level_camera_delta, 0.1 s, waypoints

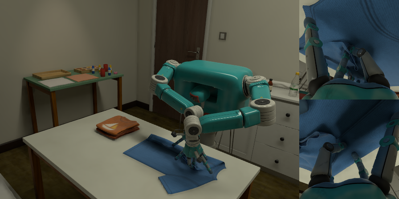R 218 640 1035, -1 100 -2, 61 2 79, 21, tips 0 -18 123, 95 0 110, 0 17 123, -90 0 114. L 214 629 916, 12 98 14, -57 18 -80, 0, tips 0 6 125, 86 0 117, 0 -5 128, -85 0 118. Base. Camera 655, 1 33 94, 100 -3 0

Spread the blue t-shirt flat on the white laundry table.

R502502504500500500502t500500500i502500499m500500500r496500497 L501500503504502498501t500480488i500500500m500530481r500500500 B500500500
